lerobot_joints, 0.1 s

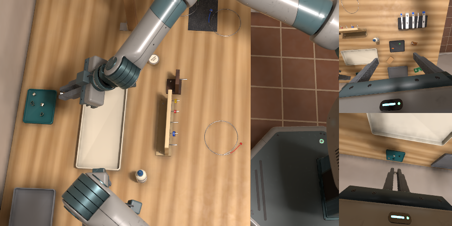R joints 102 28 -110 84 -122 58 -105, 869 -186 925, 70 -6 -71, 8 100 0, 13. L joints 112 21 -100 63 109 -98 41, 728 169 1055, 0 0 -100, 0 100 0, 128. Torso joints 592. Camera 582 292 2162, -1 -32 -95, -100 2 0
{"right_j1.pos": 102.0, "right_j2.pos": 28.0, "right_j3.pos": -109.7, "right_j4.pos": 83.9, "right_j5.pos": -122.5, "right_j6.pos": 58.4, "right_j7.pos": -104.9, "right_grip.pos": 10, "left_j1.pos": 112.4, "left_j2.pos": 21.1, "left_j3.pos": -99.9, "left_j4.pos": 62.7, "left_j5.pos": 109.1, "left_j6.pos": -98.1, "left_j7.pos": 41.1, "left_grip.pos": 100, "t1.pos": 591.8}

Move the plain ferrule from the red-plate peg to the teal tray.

{"right_j1.pos": 97.3, "right_j2.pos": 24.9, "right_j3.pos": -109.9, "right_j4.pos": 72.8, "right_j5.pos": -125.5, "right_j6.pos": 51.3, "right_j7.pos": -107.7, "right_grip.pos": 8, "left_j1.pos": 112.4, "left_j2.pos": 21.1, "left_j3.pos": -99.9, "left_j4.pos": 62.7, "left_j5.pos": 109.1, "left_j6.pos": -98.1, "left_j7.pos": 41.1, "left_grip.pos": 100, "t1.pos": 591.7}
